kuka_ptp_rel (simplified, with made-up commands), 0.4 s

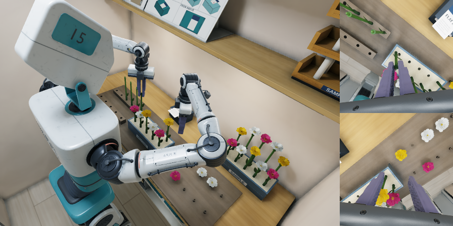R joints 114 42 -95 102 110 -97 108, 435 -182 247, 0 0 -100, -74 -67 0, 58. L joints 124 31 -108 98 -61 87 -76, 437 126 249, 0 1 -100, 67 -74 -1, 11. Torso joints 397. Base. Camera -105 -582 945, 55 49 -68, 72 -69 9

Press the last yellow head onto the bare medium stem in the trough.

R: PTP_REL {A1 -7.59, A2 4.65, A3 -6.57, A4 4.08, A5 -8.84, A6 9.73, A7 -2.42}
L: PTP_REL {A1 -0.13, A2 -0.41, A3 0.05, A4 -0.21, A5 -0.01, A6 -0.09, A7 0.18}
L: GRIP(7.0)
